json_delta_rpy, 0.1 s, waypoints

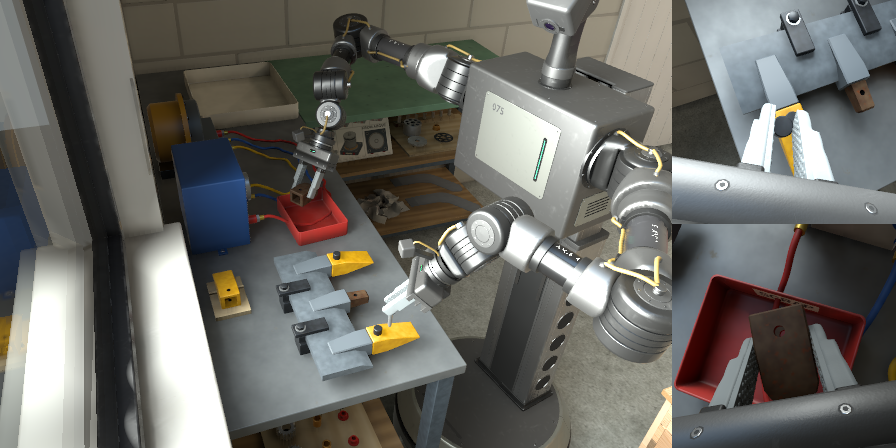R 448 -388 93, 51 20 -84, 38 -92 0, 44. L 533 136 164, 46 -41 -79, -68 -74 0, 16. Base. Camera 1033 759 934, -41 -69 -59, -87 50 2

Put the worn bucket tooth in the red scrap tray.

{"right": {"position": {"x": -2.9, "y": -5.3, "z": -2.1}, "rotation": {"roll": -0.2, "pitch": 0.0, "yaw": 0.0}, "grip": 0.31}, "left": {"position": {"x": 0.7, "y": 1.3, "z": -0.8}, "rotation": {"roll": -0.1, "pitch": 0.0, "yaw": 0.5}, "grip": 0.01}, "base": {"forward": 0.2, "left": 0.0, "turn_left": 0.1}}
